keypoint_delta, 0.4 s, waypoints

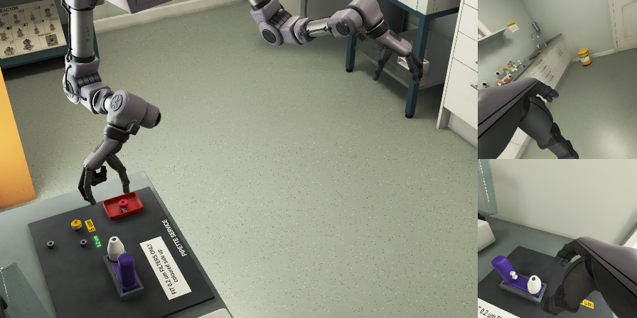R -346 1014 1226, 21 89 -40, -91 2 -42, 71, tips 15 4 124, 24 90 125, 5 89 125, -11 40 66, -27 37 59. L 435 929 1626, 6 99 -12, -94 9 32, 96, tips 15 12 123, 26 -105 124, 5 -106 125, -16 -106 122, -40 -102 103. Base. Camera 1990, -1 60 80, 100 2 0

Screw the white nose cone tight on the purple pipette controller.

R488491530519486487519481468t500500500i500500500m500500500r500500499l500500500 L500500500500501499500500499 B500500500
